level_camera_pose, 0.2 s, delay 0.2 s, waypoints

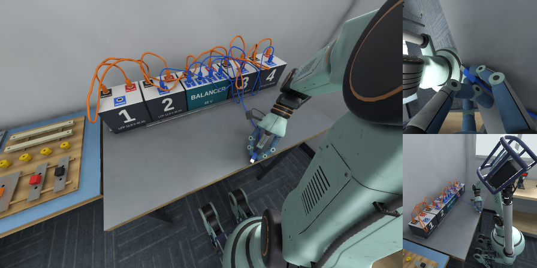R 191 428 228, -39 77 -51, 47 64 61, 21, tips 0 28 102, 10 2 149, -17 5 150. Base. Camera 448, 0 81 59, 100 0 0
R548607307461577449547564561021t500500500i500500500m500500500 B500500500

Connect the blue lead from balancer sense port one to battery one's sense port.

R543604312460577450547564561006i488501495m514498494
